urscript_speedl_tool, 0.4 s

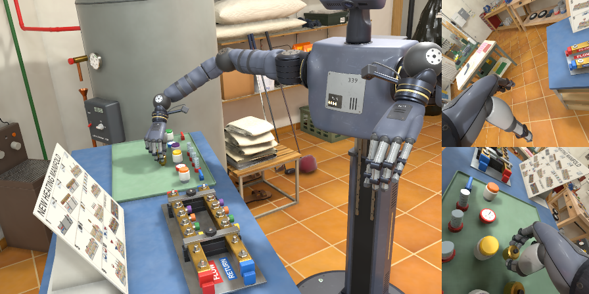R -283 640 1516, -1 100 -3, -23 -3 -97, 27, tips 15 23 125, 24 65 126, 6 64 126, -10 40 66, -21 40 59. L 291 375 738, 0 100 0, 70 0 71, 96, tips 15 12 123, 21 -106 124, 4 -106 125, -13 -107 122, -28 -104 102. Base. Camera 682, -3 38 93, 100 8 0

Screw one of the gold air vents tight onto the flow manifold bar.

speedl(in_tool([0.004, 0.007, -0.022, 0.00, 0.00, -0.01]), a=5) # right
rq_move(230) # right
set_thumb([0.005, 0.034, -0.008]) # right
set_index([-0.002, -0.015, -0.005]) # right
set_middle([0.000, -0.012, -0.006]) # right
set_ring([0.000, 0.000, -0.010]) # right
set_little([-0.001, 0.000, -0.008]) # right
speedl(in_tool([0.000, 0.000, 0.000, 0.00, 0.00, 0.00]), a=5) # left
rq_move(0) # left
set_thumb([0.000, 0.000, 0.000]) # left
set_index([0.000, 0.000, 0.000]) # left
set_middle([0.000, 0.000, 0.000]) # left
set_ring([0.000, 0.000, 0.000]) # left
set_little([0.000, 0.000, 0.000]) # left
set_base([0.000, 0.000, 0.000])
